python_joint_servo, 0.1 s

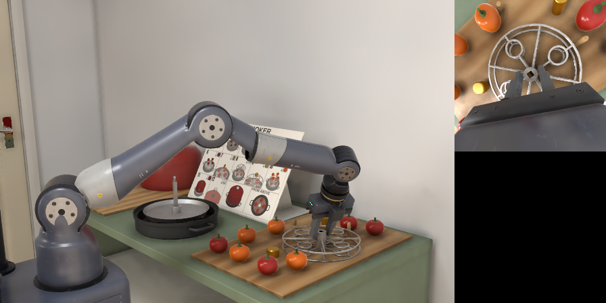R joints 30 69 36 25 82 73, 649 -235 55, 14 41 -90, 95 -32 0, 35. Torso joints 512. Base. Camera -413 -1142 562, 62 75 -20, 77 -64 -3
arm.servo_j([0.531, 1.196, 0.625, 0.445, 1.435, 1.274])
arm.gripper.move(0.035)
torso.move(0.512)
base.move(0.000, 0.000, 0.000)

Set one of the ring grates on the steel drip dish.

arm.gripper.move(0.017)
